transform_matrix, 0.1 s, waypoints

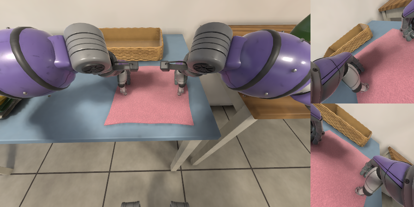R 528 -89 17, 0 0 -100, 100 -1 0, 39, tips 15 19 125, 21 73 126, 4 73 125, -12 72 122. L 529 110 17, 1 -1 -100, -100 0 -1, 38, tips 15 -19 124, 21 -73 125, 4 -72 125, -12 -73 121. Base. Head 0 52. Camera 205 0 326, 62 0 -79, 0 -100 0
right matrix: 0.010 1.000 0.003 0.528 1.000 -0.010 -0.005 -0.089 -0.005 0.003 -1.000 0.017; gripper: 0.039; thumb: 0.015 0.019 0.125; index: 0.021 0.073 0.126; middle: 0.004 0.073 0.125; ring: -0.012 0.072 0.122
left matrix: -0.003 -1.000 0.007 0.529 -1.000 0.003 -0.006 0.110 0.006 -0.007 -1.000 0.017; gripper: 0.038; thumb: 0.015 -0.019 0.124; index: 0.021 -0.073 0.125; middle: 0.004 -0.072 0.125; ring: -0.012 -0.073 0.121
base: 0.000 0.000 0.000
head: -0.001 0.907

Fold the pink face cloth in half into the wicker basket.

right matrix: -0.001 1.000 0.006 0.528 1.000 0.001 0.003 -0.089 0.003 0.006 -1.000 0.014; gripper: 0.025; thumb: 0.015 0.025 0.125; index: 0.021 0.064 0.126; middle: 0.004 0.065 0.125; ring: -0.012 0.064 0.122
left matrix: -0.003 -1.000 -0.001 0.528 -1.000 0.003 -0.005 0.110 0.005 0.001 -1.000 0.013; gripper: 0.026; thumb: 0.015 -0.025 0.124; index: 0.021 -0.065 0.125; middle: 0.004 -0.066 0.125; ring: -0.012 -0.066 0.121
base: -0.001 0.001 0.000
head: 0.002 0.913
